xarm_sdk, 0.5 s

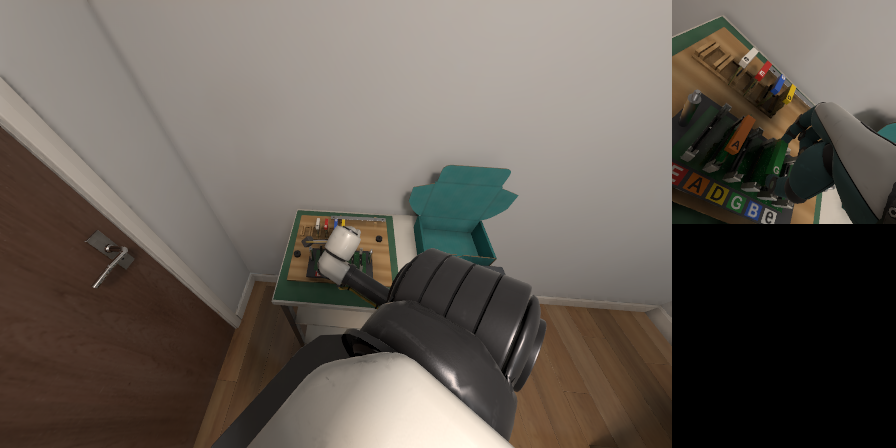R 317 -403 100, -6 -7 -100, 62 -78 2, 28, tips 14 16 124, 15 74 125, 6 45 63, -10 42 56, -22 42 51. Base. Head -47 49. Camera 39 -58 754, 44 -48 -76, -74 -68 0
arm.set_servo_cartesian([316.8, -402.8, 100.5, 179.1, 5.2, 38.3])
arm.set_gripper_position(248)
arm.move_thumb(14.0, 16.3, 124.1)
arm.move_index(14.7, 73.9, 124.9)
arm.move_middle(6.1, 44.8, 62.8)
arm.move_ring(-10.4, 41.9, 56.3)
arm.move_little(-22.1, 41.7, 51.2)
base.move(0.0, 0.0, 0.0)
head.move(-47.4, 49.4)

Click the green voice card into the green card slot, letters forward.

arm.set_servo_cartesian([315.2, -404.2, 91.0, 179.8, 5.3, 38.3])
arm.set_gripper_position(115)
arm.move_thumb(14.2, 23.6, 122.8)
arm.move_index(15.4, 66.3, 123.7)
arm.move_ring(-10.6, 42.2, 56.2)
arm.move_little(-21.5, 41.9, 51.7)
